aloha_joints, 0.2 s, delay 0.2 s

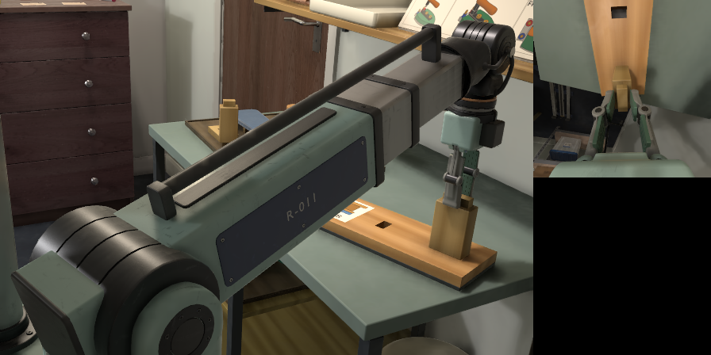R joints -17 104 63 96 -1 -104 89, 624 176 126, 1 -1 -100, 95 32 1, 26. Torso joints 510. Base. Camera -71 -475 506, 44 81 -38, 89 -46 5
[-0.303, 1.822, 0.063, 0.096, -0.013, -1.815, 1.547, 0.27, 0.510, 0.000, 0.000, 0.000]

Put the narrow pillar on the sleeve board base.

[-0.303, 1.858, 0.066, 0.098, -0.013, -1.851, 1.547, 0.40, 0.510, 0.000, 0.000, 0.000]
